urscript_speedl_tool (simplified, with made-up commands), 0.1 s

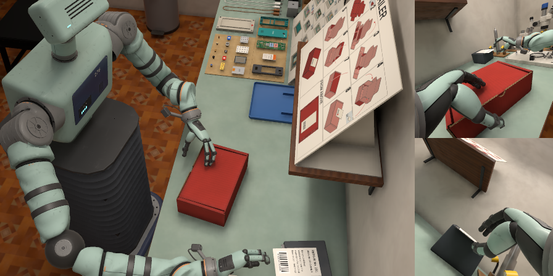R 129 1046 471, 83 53 16, 53 -85 1, 24, tips 13 21 104, 17 57 105, 3 58 105. L -40 1055 809, -20 82 -54, -84 14 53, 73, tips 13 2 104, 18 -81 106, 4 -86 105. Base. Camera 1935, 0 76 64, 100 1 0

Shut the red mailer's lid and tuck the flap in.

right: speedl(in_tool([-0.010, 0.032, 0.097, 0.00, 0.00, 0.00]), a=5)
right: rq_move(178)
right: set_thumb([0.000, 0.000, 0.000])
right: set_index([0.000, 0.000, 0.000])
right: set_middle([0.000, 0.000, 0.000])
left: speedl(in_tool([0.040, -0.029, -0.079, 0.02, 0.02, -0.04]), a=5)
left: rq_move(36)
left: set_thumb([0.000, -0.021, 0.000])
left: set_index([0.000, 0.015, 0.000])
left: set_middle([0.000, 0.013, 0.002])
set_base([0.000, 0.000, 0.00])
